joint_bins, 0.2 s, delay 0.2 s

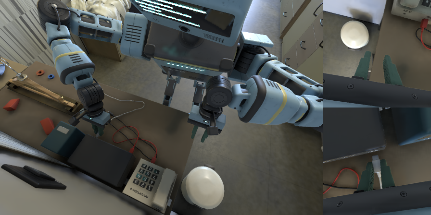R joints -8 132 32 120 -93 52 -110, 525 -302 41, 35 -4 -94, -10 -100 1, 15. L joints 143 37 -88 126 -90 90 -97, 455 118 134, 33 -3 -94, -9 -100 0, 27. Torso joints 285. Base. Camera 675 51 669, -49 -16 -86, -30 95 -1

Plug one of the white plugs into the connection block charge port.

123 129 132 122 130 129 124 1 128 128 128 127 128 128 127 62 128 128 128 128
